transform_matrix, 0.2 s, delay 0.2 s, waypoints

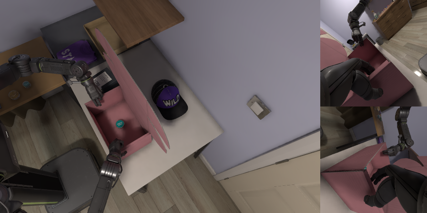R 497 -190 159, 53 2 -85, -2 100 1, 36, tips 13 14 104, 20 63 105, 5 63 105, -9 33 54, -18 32 48. L 494 120 142, 1 -8 -100, -2 100 -8, 35, tips 13 -15 104, 20 -63 105, 5 -63 105, -8 -34 53, -18 -33 48. Base. Camera 532 -481 1169, 22 35 -91, 85 -52 0
right matrix: -0.845 -0.024 0.534 0.497 -0.017 1.000 0.018 -0.190 -0.534 0.006 -0.845 0.159; gripper: 0.036; thumb: 0.013 0.014 0.104; index: 0.020 0.063 0.105; middle: 0.005 0.063 0.105; ring: -0.009 0.033 0.054; little: -0.018 0.032 0.048
left matrix: -1.000 -0.017 0.014 0.494 -0.018 0.997 -0.081 0.120 -0.013 -0.082 -0.997 0.142; gripper: 0.035; thumb: 0.013 -0.015 0.104; index: 0.020 -0.063 0.105; middle: 0.005 -0.063 0.105; ring: -0.008 -0.034 0.053; little: -0.018 -0.033 0.048
base: 0.000 0.000 0.000

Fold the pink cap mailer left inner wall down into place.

right matrix: -0.846 -0.024 0.533 0.497 -0.017 1.000 0.018 -0.191 -0.534 0.006 -0.846 0.160; index: 0.020 0.062 0.105; ring: -0.009 0.033 0.055; little: -0.017 0.032 0.049
left matrix: -1.000 -0.024 0.004 0.494 -0.025 0.997 -0.077 0.122 -0.002 -0.078 -0.997 0.137; thumb: 0.013 -0.016 0.104; middle: 0.006 -0.063 0.105; ring: -0.008 -0.034 0.060; little: -0.018 -0.033 0.050
base: 0.000 0.000 -0.001
